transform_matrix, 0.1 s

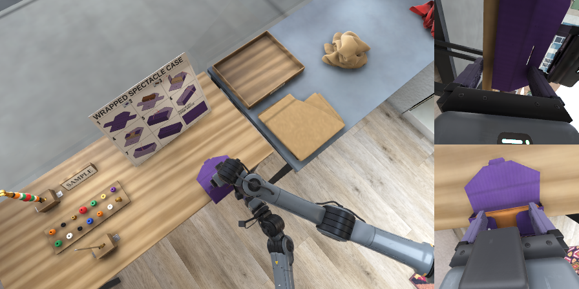R 754 -164 873, 17 -6 -98, -29 -96 1, 88. L 685 -174 845, 94 -32 -15, 15 -5 99, 91. Base. Camera 657 20 1872, 18 -27 -95, -83 -55 0
right matrix: 0.942 -0.290 0.170 0.754 -0.285 -0.957 -0.057 -0.164 0.179 0.005 -0.984 0.873; gripper: 0.088
left matrix: 0.322 0.147 0.935 0.685 0.947 -0.048 -0.318 -0.174 -0.002 0.988 -0.154 0.845; gripper: 0.091
base: 0.000 0.000 0.000

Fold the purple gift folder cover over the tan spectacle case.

right matrix: 0.912 -0.283 0.297 0.766 -0.267 -0.959 -0.092 -0.167 0.311 0.005 -0.950 0.887
left matrix: 0.323 0.162 0.932 0.689 0.946 -0.054 -0.319 -0.175 -0.002 0.985 -0.170 0.836; gripper: 0.090
